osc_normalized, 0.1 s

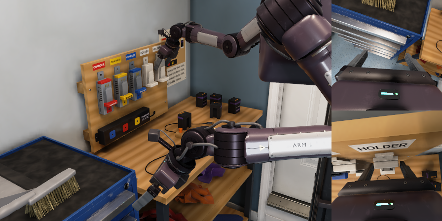R 663 -589 303, 49 -13 -86, -26 -97 0, 76. L 365 302 218, 65 -1 -76, 0 -100 1, 110. Base. Camera 68 941 719, 33 -87 -37, -94 -34 -3

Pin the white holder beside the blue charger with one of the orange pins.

[-0.060, 0.033, 0.059, -0.004, 0.019, -0.001, 0.35, 0.000, 0.000, 0.000, 0.000, 0.000, 0.000, -1.00, 0.000, 0.000, 0.000]
